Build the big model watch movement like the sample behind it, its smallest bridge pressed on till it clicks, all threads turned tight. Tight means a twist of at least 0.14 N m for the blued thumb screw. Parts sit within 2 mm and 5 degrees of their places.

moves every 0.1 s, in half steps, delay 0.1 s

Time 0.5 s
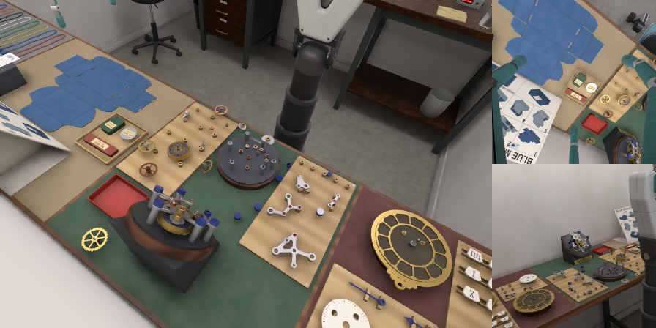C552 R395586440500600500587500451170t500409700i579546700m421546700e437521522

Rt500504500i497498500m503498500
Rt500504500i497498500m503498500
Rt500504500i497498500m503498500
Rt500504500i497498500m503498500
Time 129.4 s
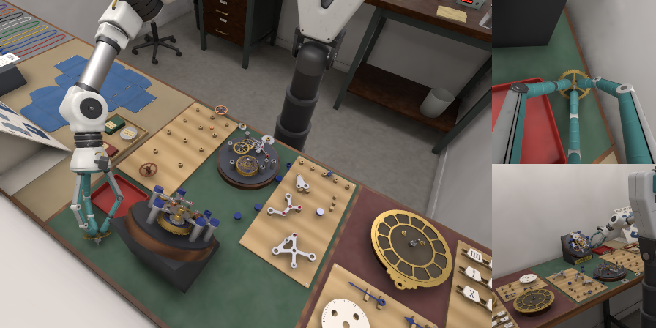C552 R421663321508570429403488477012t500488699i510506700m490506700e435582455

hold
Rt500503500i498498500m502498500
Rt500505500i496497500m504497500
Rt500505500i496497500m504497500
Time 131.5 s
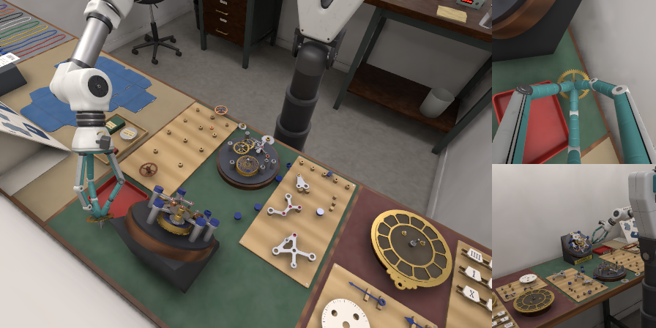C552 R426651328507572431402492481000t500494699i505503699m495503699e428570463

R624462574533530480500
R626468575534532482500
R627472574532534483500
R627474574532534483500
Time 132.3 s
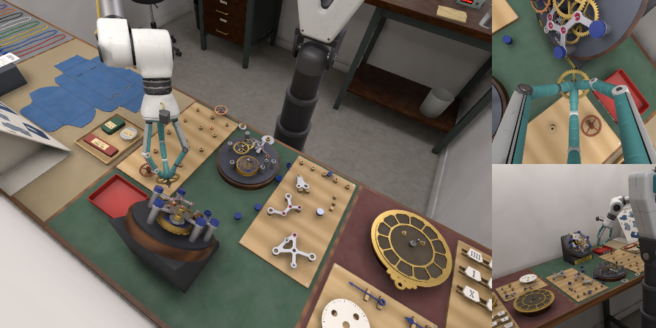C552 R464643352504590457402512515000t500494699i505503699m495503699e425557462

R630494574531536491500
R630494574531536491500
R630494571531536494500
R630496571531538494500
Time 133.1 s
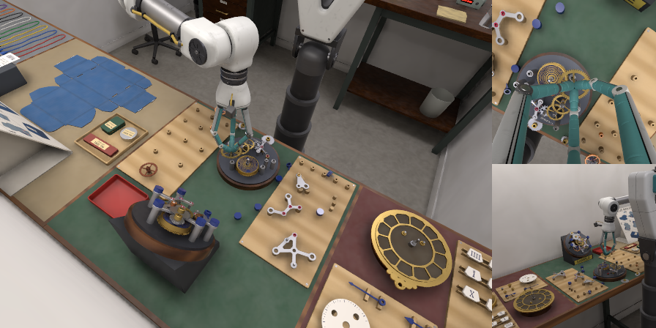C552 R503643376501599487417509555000t500494699i505503699m495503699e432563438

R558538533520524500500
R532542518516518501500
R513532507
R505520504
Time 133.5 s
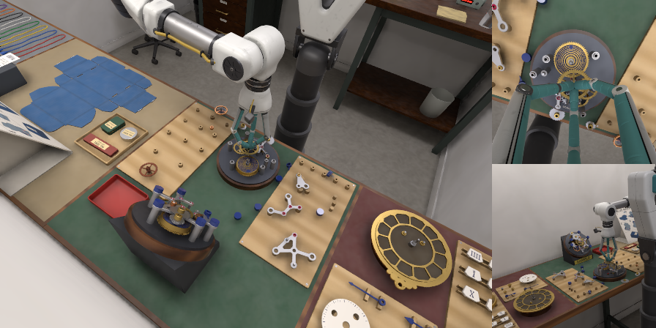C552 R515648383500600498426501567000t500494699i505503699m495503699e438568429

hold
hold
hold
R503498500
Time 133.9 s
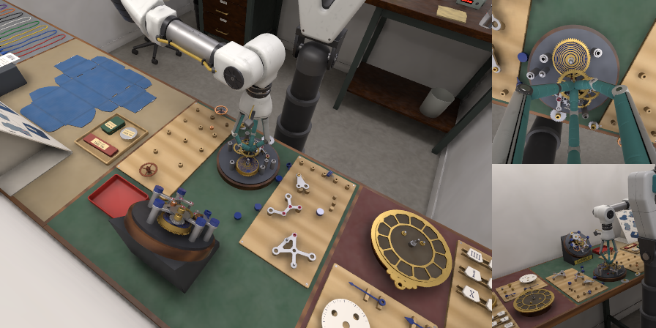C552 R515650383500600500427500569000t500494699i505503699m495503699e439570428

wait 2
R504498499502500503500
R506500498503500508500
R508502497504500509500
R506504498
R504504499
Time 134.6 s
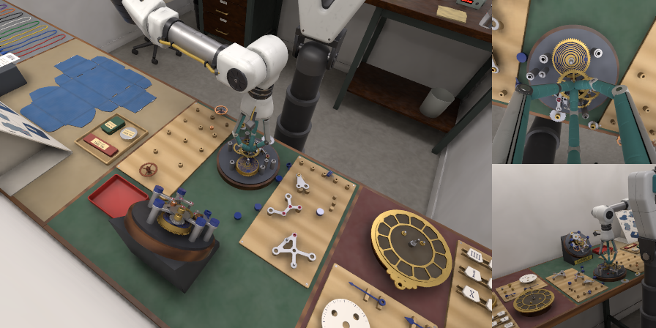C552 R515651383497600502427497569000t500494699i505503699m495503699e441570426

R503504500501500502500
R502506503
R504506502
R503506500
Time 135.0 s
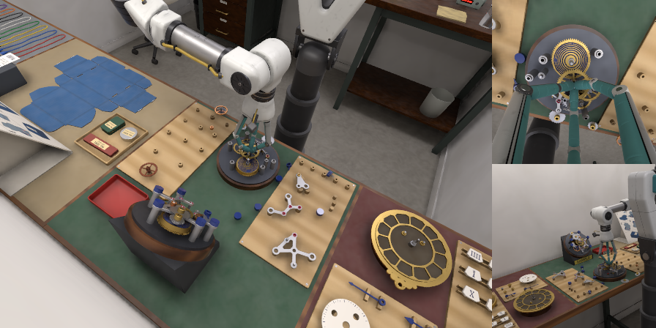C552 R515652383496600502427495569000t500494699i505503699m495503699e442570425

R503506500
R503506500
R503506500t500507498i488493495
hold
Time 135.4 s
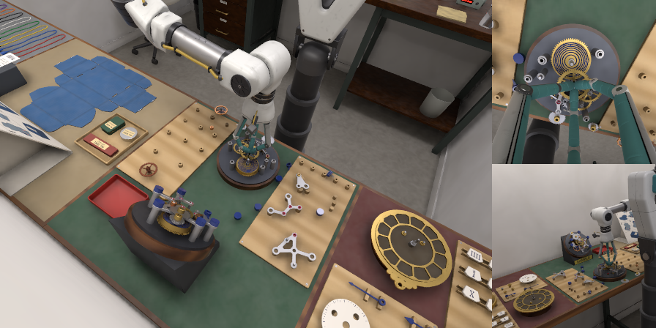C552 R515653383496600503427495569000t500494699i505503699m495503699e442571425

hold
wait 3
R503500500
R501502502
hold
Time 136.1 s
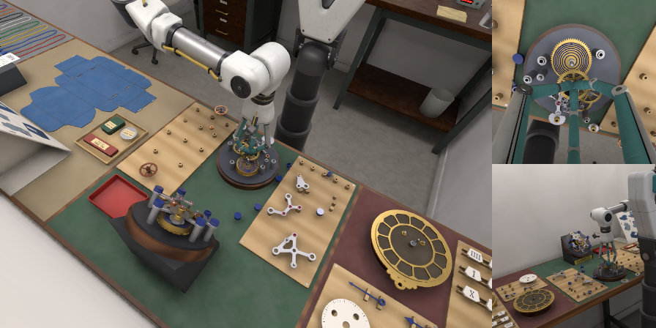C552 R515654383496600503427495569000t500494699i505503699m495503699e442571425

hold
Rt500504499i494497498m506497498
Rt500500501i499500500m500500501
Rt500499500i501500500m499500500
Rt500498500i501501500m499501500
R503502500t500497499i502501499m498501499
Rt500496500i503501500m497502500
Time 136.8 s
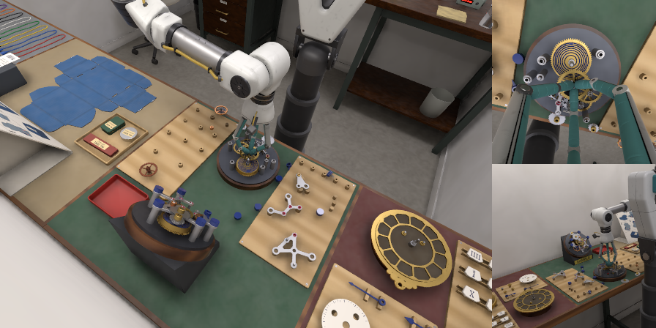C552 R515654383496600502427495569002t500493699i507504700m493504700e442571425

Rt500494500i505503500m495503500
Rt500494501
Rt500495501i504503501m495503501
Ri503502501
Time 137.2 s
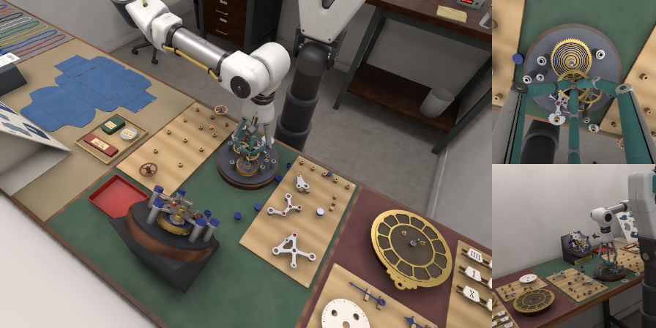C552 R515654383496600503427495569011t500488699i510506699m490506699e442571425

R499494508
R495482519t500502500i497498499m503498499
R484470542i497498499m503498499
R471462568499500498500t500501499i498499499m502499499
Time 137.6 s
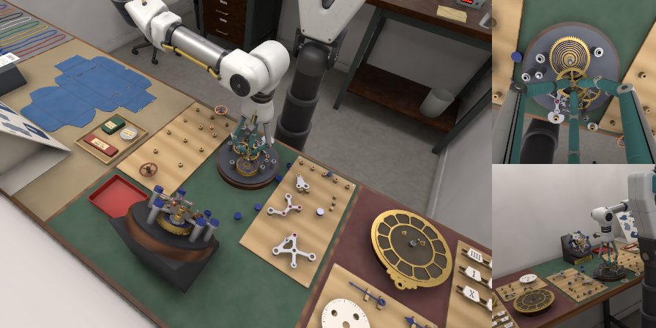C552 R514653385496600503427495569012t500487699i510506699m489506699e441571426

R459464594t500498500i502502500m498501500
R448470616499500498500i503502501m497502501
R445480628499500498500
R441488633499500498500t500499500
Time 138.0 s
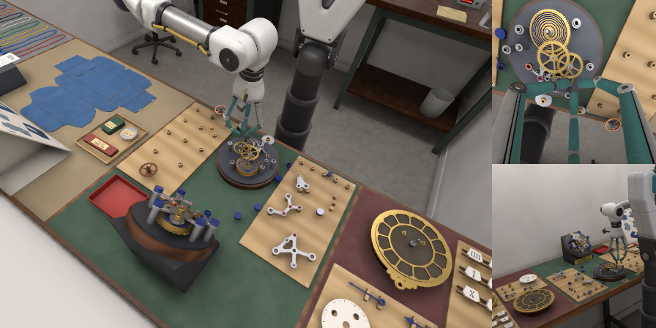C552 R508648399497600501427497569014t500486699i511507699m488507699e434567437

R442498635500500497500
R441510633500500497500
R446522627500500497500
R450532616499500498500
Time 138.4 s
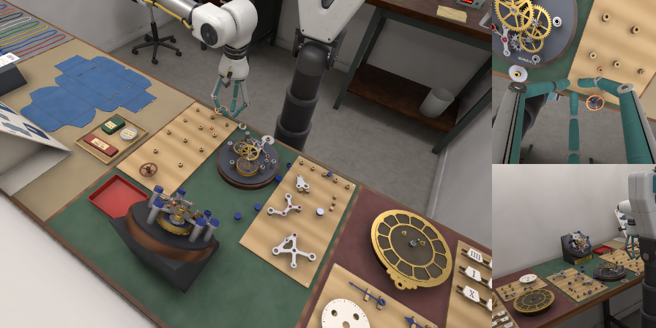C552 R498648420499600501427498569016t500486699i512507700m488507700e426562462

R460534599499500498500
R467532578
R479522554
R489514531
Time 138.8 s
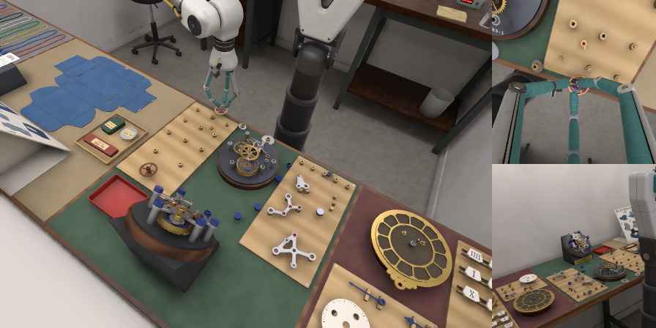C552 R491653435500600500427500569016t500486699i512507700m487507700e425557486

hold
hold
hold
hold
R503506500
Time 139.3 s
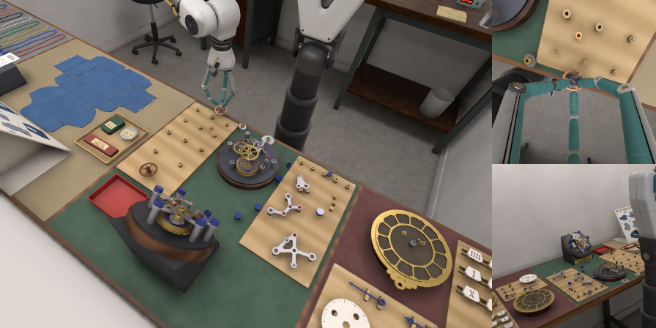C552 R490655437500600500427500569016t500486699i512507700m487507700e425556491

R501514502
R501524502
R501528502
R504526502
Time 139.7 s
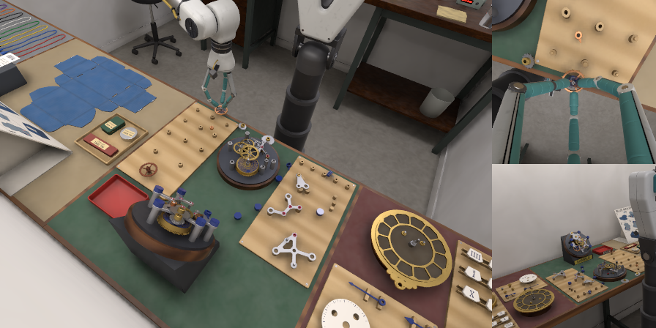C552 R490657437500600500427500569016t500486699i512507700m487507700e426556491

R504520502t500502500i499499500m502499500e498498501
R503514500t500503499i495497498m505497498
R503510500t500501500i499499500m502499500
Rt500502500i496498499m504498499
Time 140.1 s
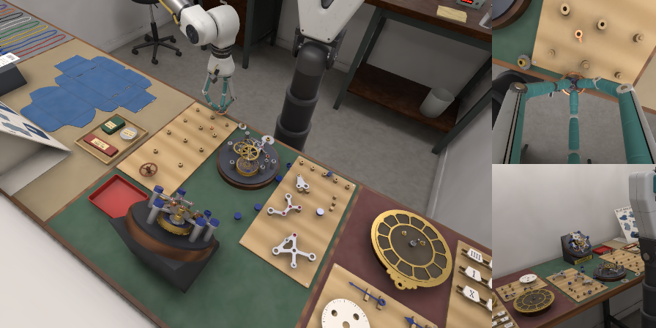C552 R490661438500600500427500569010t500488699i509505699m491505699e426557490

Rt500500501i502501501m498501501
hold
Rt500502501i499499501m501499501
Rt500505500i496498500m504498500
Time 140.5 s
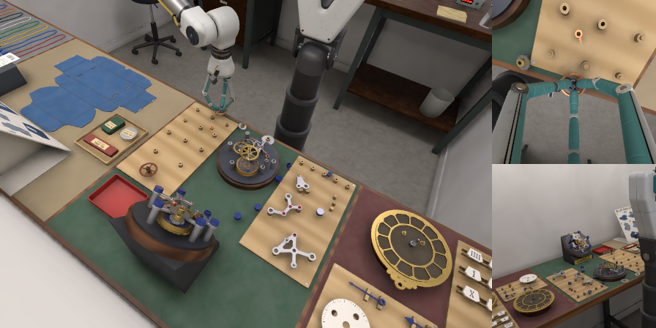C552 R490661438500600500427500569011t500488700i510506699m490506699e425558489

Rt500506500
Rt500506500i495497500m505497500
Rt500503499i496498499m504498499
Rt500506497i491495496m509494496
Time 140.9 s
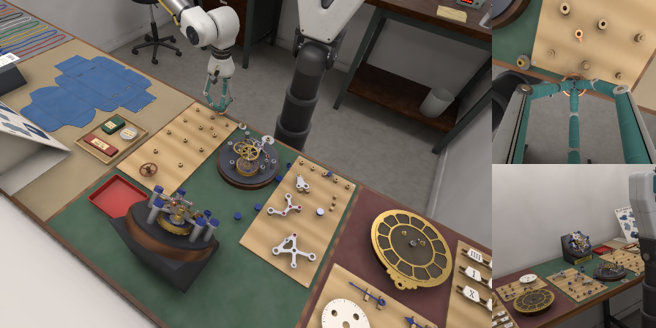C552 R490661438500600500427500569004t500493701i507504700m493505700e425558489

Rt500509496i488493494m512492494
Rt500509496
R504498499i490494495
Rm511494495
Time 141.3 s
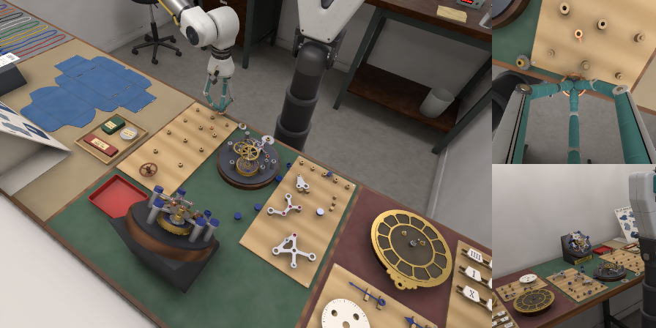C552 R490661438500600500427500569002t500493699i506504699m493504700e425558489

hold
hold
R503482500
R506466495
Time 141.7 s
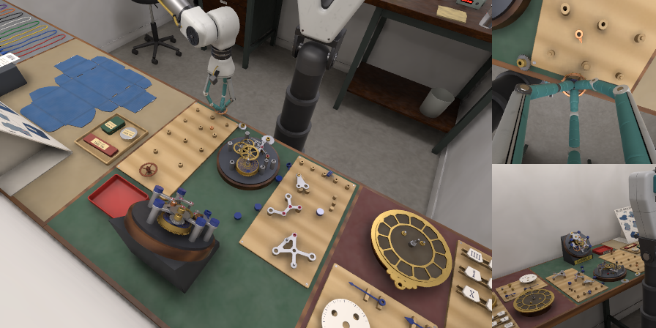C552 R490661438500600500427500569002t500493699i506504699m494504699e425558489

R517448482
R530440464500502500500
R549432442t500508497m511492494
R562428423500504500500
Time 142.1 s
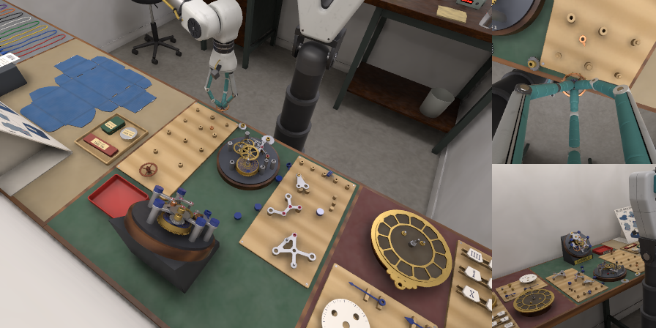C552 R492654434500600500428500569002t500493699i506504699m494504699e425557487

R572430410
R579434402500504500500e515524342
R584446396e528522333
R587458393500504500500e542522334
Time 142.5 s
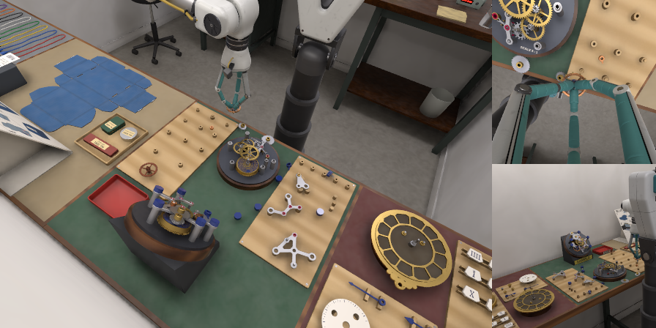C552 R503644420500600500429500570002t500493699i506504699m494504699e425562465

R590474391e552522341
R590486388500504500500
R590502391
R584518396498504501500
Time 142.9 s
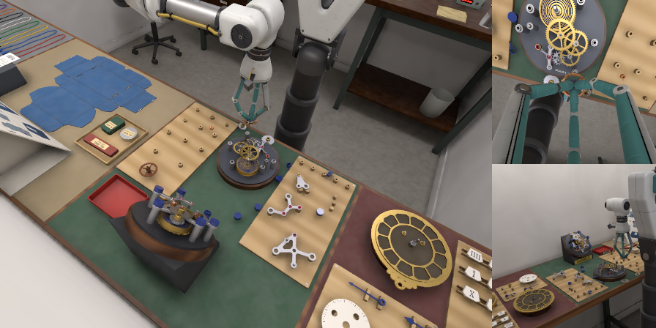C552 R516640403500600501430499572002t500493699i506503699m494504699e433565438

R573536411
R559550429497504500500
R543552452
R529546465
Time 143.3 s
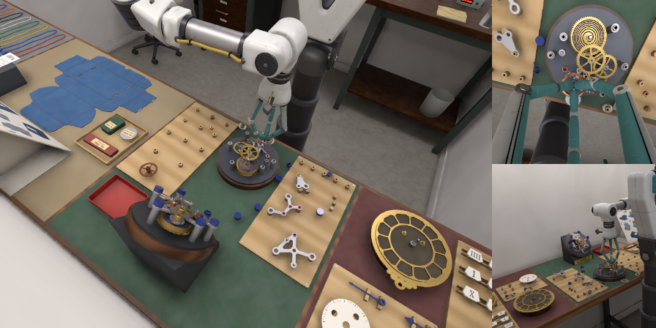C552 R527645389499600501431499573002t500493699i506503699m494504699e444571421

R517532482
hold
R505506496
hold
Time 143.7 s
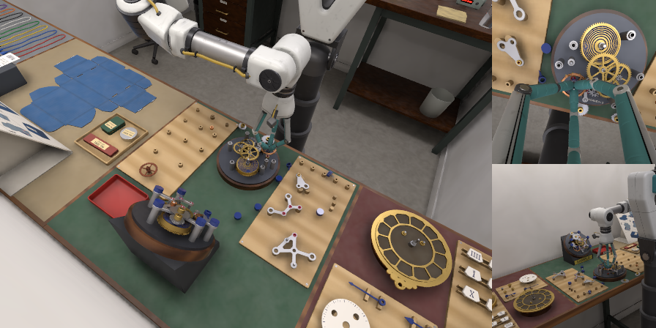C552 R529651385500600500432500573002t500493699i506503699m494504699e448574419

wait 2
R503500500503500500500
R504504499506500501500m510493495
R505508496
R505508496
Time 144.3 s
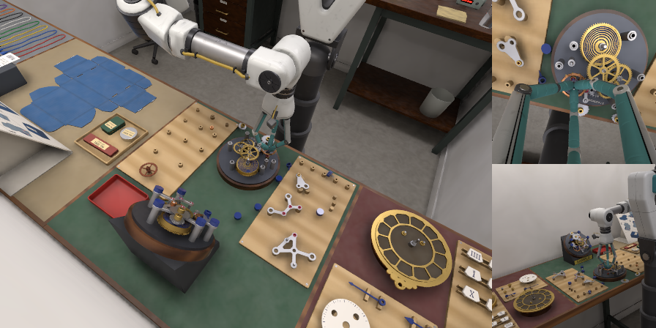C552 R529651385500600501432499573002t500493699i506503699m494504699e448575419

R503508498
R503506500
R504506502
R504506502
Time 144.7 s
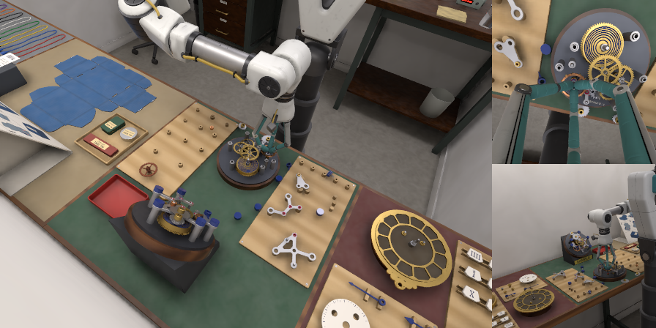C552 R529653385500600502432498573002t500493699i506503699m493504699e449575418

R503506500
R503506500
R503506500
R503506500
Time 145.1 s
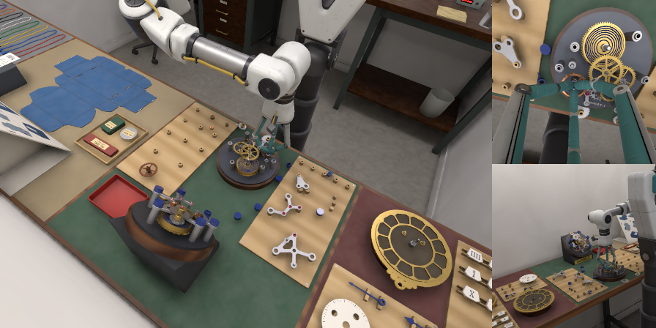C552 R530654385500600502432498573002t500493699i506503699m493504699e449576418

hold
R503502500
hold
hold
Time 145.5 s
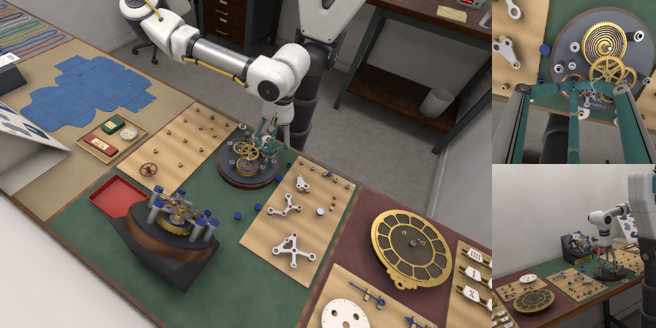C552 R530655385500600502432498573002t500493699i506504699m493504699e449576419

Rt500506498i492496497m508495497
Rt500502499i497499499m503498499
Rt500499500i501500500m499500500
Rt500499500i501500500m499501500
Rt500498500i502501500m499501500
Rt500497500i502501500m498501500
Rt500496500i503502500m497501500
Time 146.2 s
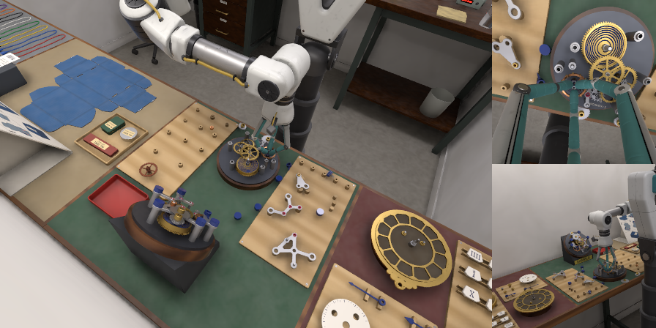C552 R530655385500600502432498573006t500491699i508505699m491505699e449576419

hold
R503496500i502501500
R505482494500504500500
R509466483500508500500t500497500i503502500m498502500
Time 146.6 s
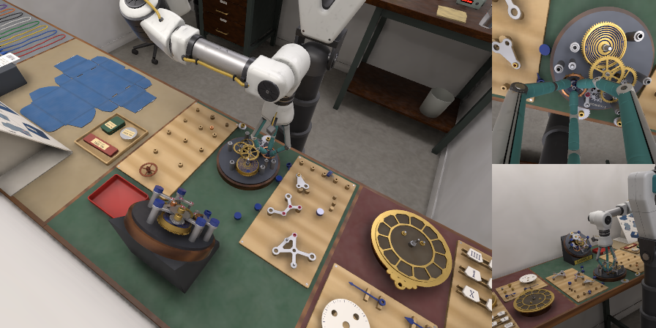C552 R530655385500600502432498573012t500487699i510506699m489506699e449576419

R519456455500514500500t500494500i506503500m495503500
R530458427500522500500
R539470400498528501500
R546486379498534501500
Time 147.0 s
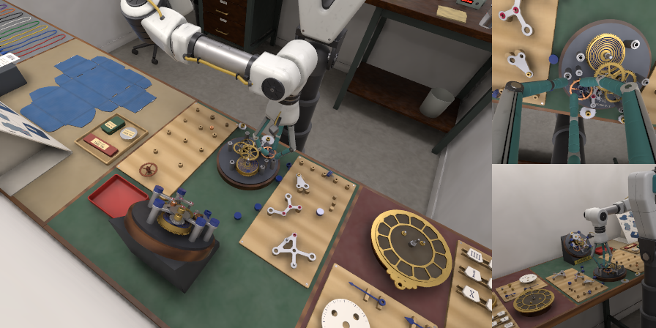C552 R532649377500600502438498578023t500482699i516509699m484509699e451575415

R548504372498536501500
R548520372497536500500
R546532382497534500500
R541540396496532501500
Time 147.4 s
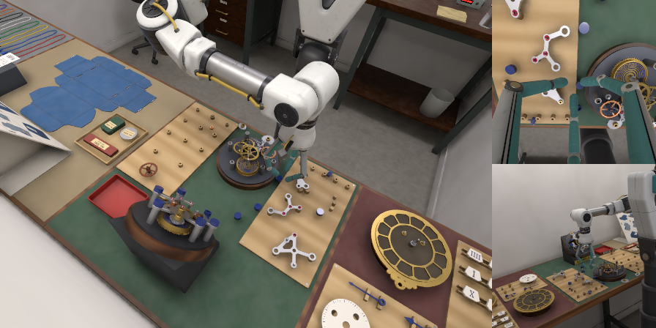C552 R539650358500600502454498589024t500481699i516509699m484509699e462575404

R533538414496526501500
R524532436496520501500
R515520461
R508510481497506500500
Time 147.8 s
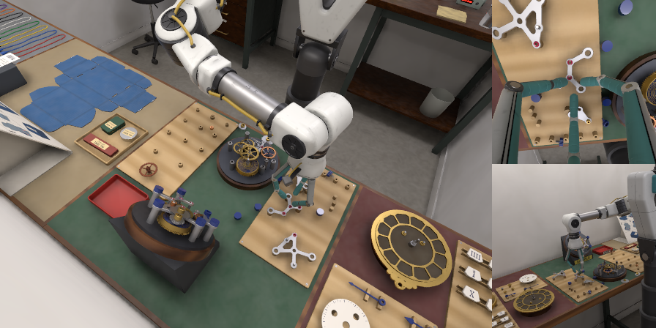C552 R544656344500600501467499594024t500481699i516509699m484509699e473577398

hold
hold
hold
R503508500
R504516502
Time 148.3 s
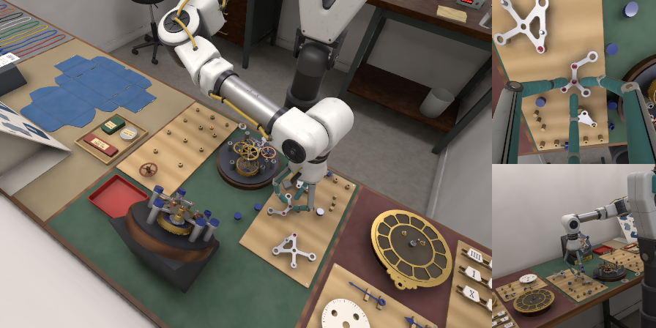C552 R544657342500600500468500595024t500481699i516509699m484509699e474578397

R504524502
R503526500
R503526500
R503522500t500502500i499499500m502499500
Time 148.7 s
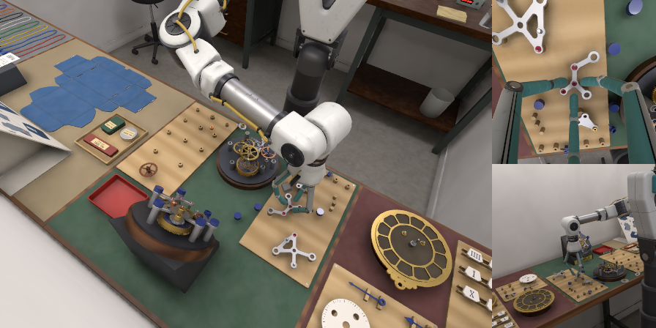C552 R544660343500600500468500595024t500481699i516509699m484509699e475579398

R503516500t500501500i498499500
R503510500t500505499i493496498m507496498
Rt500502500i498499500m502499500
Rt500503499i497498499m504498499
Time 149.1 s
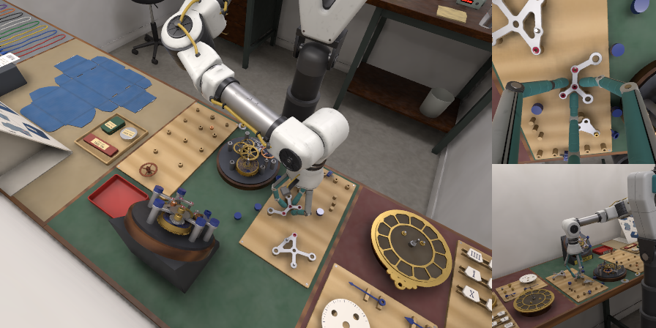C552 R544663342500600500468500595019t500483699i514508699m487508699e475580398

Rt500506499i493496498m507496498
Rt500508498i490495497m510494497
Rt500508498i489494496m511494496
Ri489494496
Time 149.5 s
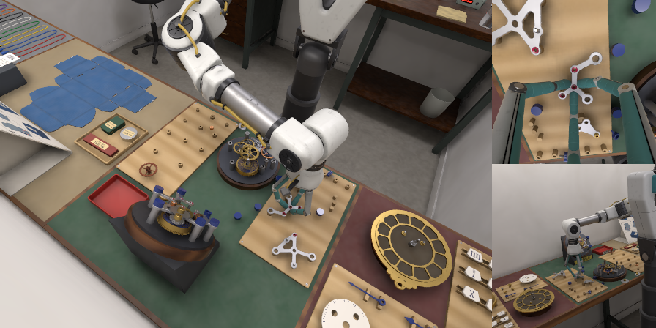C552 R544663342500600500468500595011t500488698i511506698m490505698e475581398

hold
hold
R500486507
R494472515
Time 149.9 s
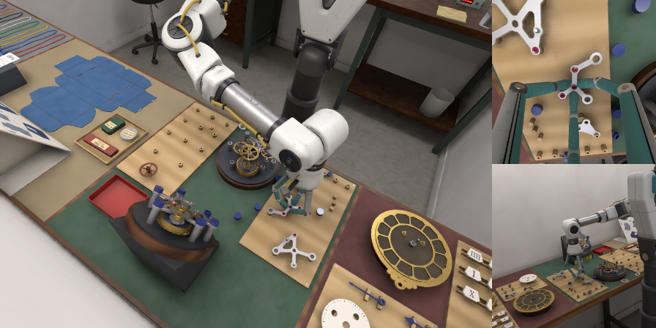C552 R544663342500600500468500595010t500488698i511506698m490505698e475581398

R484458532
R473450551
R459442572
R450438589
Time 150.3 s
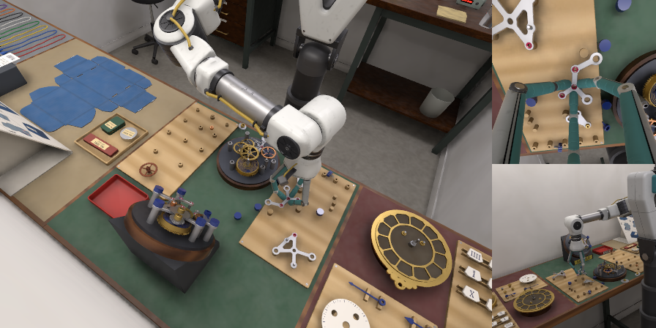C552 R541657347500600500468500595010t500488698i511506698m490505698e471579400

R442440602
R438448613
R434460618503498500500
R432472622m510496496
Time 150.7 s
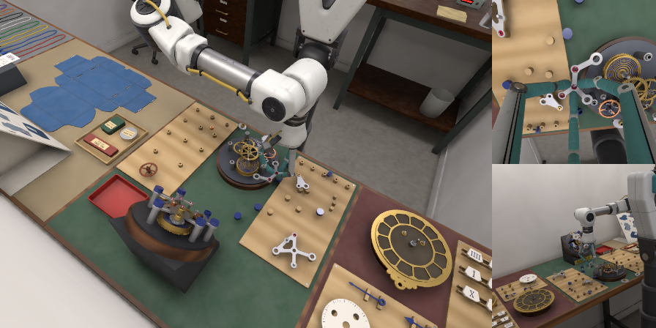C552 R532649363500600499468501595010t500488698i511506698m490505698e458575408

R432486622
R434498618
R442508608
R451516593
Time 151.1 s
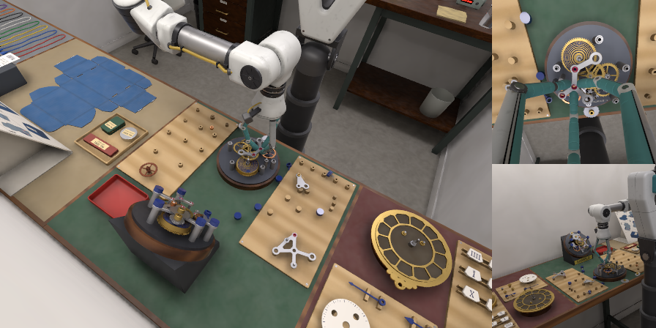C552 R521647382501600500468500595010t500488698i511506698m491505698e445574423

R463522574
R473524553
R484518532
hold
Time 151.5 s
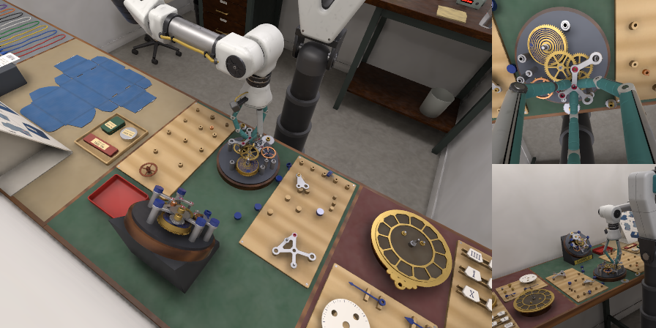C552 R515650393501600500468500595010t500488698i511506698m491505698e438574435

hold
hold
hold
R504500502498498504500
R505500504494498509500m510497497
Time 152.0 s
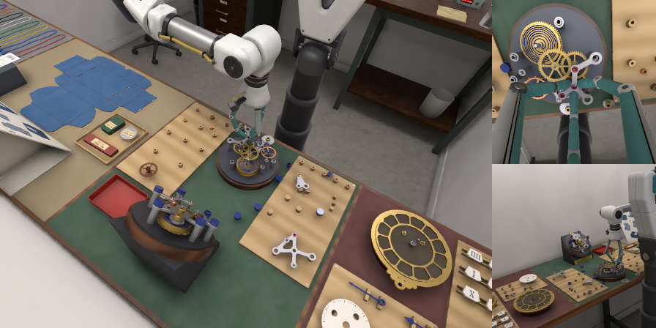C552 R514651395500600501468500595010t500488698i511506698m491505698e437574437

R505500504493498510500
R505502504
R504504502
R503506500
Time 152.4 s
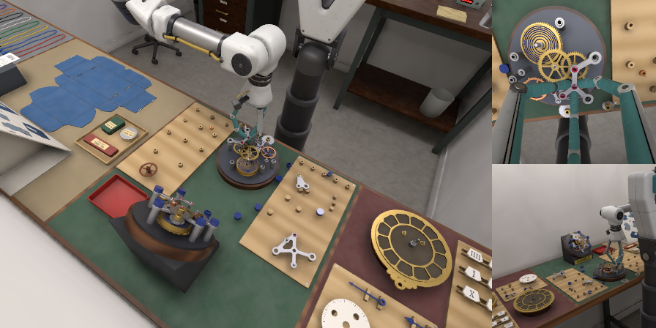C552 R514652395496600497467501594010t500489698i511506698m491506698e438574435

R503506500
R503506500
R503506500
R503506500
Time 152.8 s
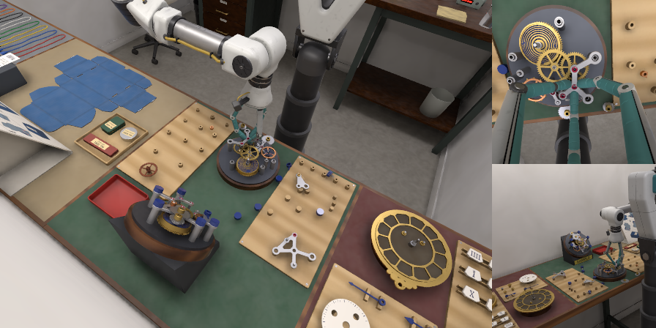C552 R514653395496600497467501594010t500489698i511506698m491506698e438575435

hold
hold
hold
hold
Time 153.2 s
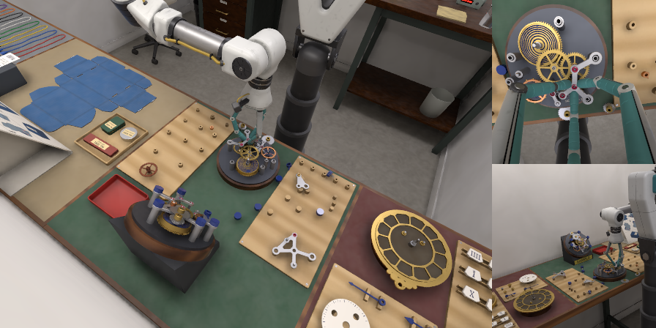C552 R514654395496600497467501594010t500489698i511506698m491506698e438575435

Rt500504498i492496497m507498498
Rt500501500i498499500m502499500
Rt500499500i501500500m499500500
Rt500499500i501501500m499501500
R501500502t500498500i502501500m498501500
hold
Rm499501500
Ri500500499
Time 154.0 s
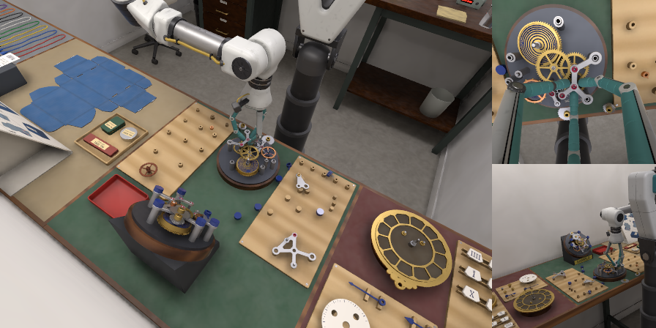C552 R514654395496600497467501594016t500486698i514507699m488507699e438575436

R504492499
R506474495500496500500
R513458480500490500500t500496500i503502501m496502500
R523452447500472500500t500491500i507505501m492505500
R532460413503454500500t500495501i504503501m495503501
